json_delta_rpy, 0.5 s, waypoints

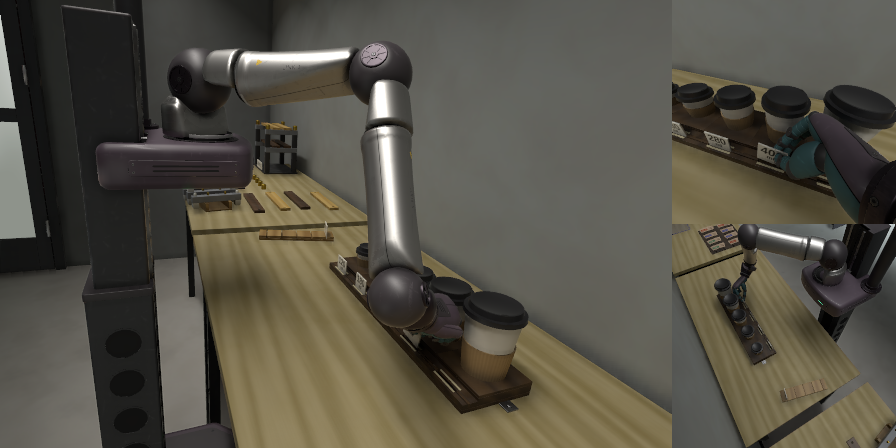R 397 -328 57, 13 54 -83, 99 -2 15, 0, tips 16 40 124, 23 53 126, 7 52 125, -10 43 56, -22 42 51. Base. Camera -17 -851 448, 39 87 -30, 92 -39 7

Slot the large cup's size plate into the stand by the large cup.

{"arm": {"position": {"x": -0.7, "y": -1.6, "z": -7.1}, "rotation": {"roll": -3.6, "pitch": 0.0, "yaw": 0.0}, "thumb": {"thumb_x": 1.5, "thumb_y": 17.0, "thumb_z": -7.0}, "index": {"index_x": -1.6, "index_y": -7.7, "index_z": -2.8}, "middle": {"middle_x": -1.2, "middle_y": -8.6, "middle_z": -4.4}, "ring": {"ring_x": -0.2, "ring_y": -0.6, "ring_z": 0.4}, "little": {"little_x": 0.4, "little_y": 0.0, "little_z": 0.1}}, "base": {"forward": 0.5, "left": 0.1, "turn_left": 0.0}}
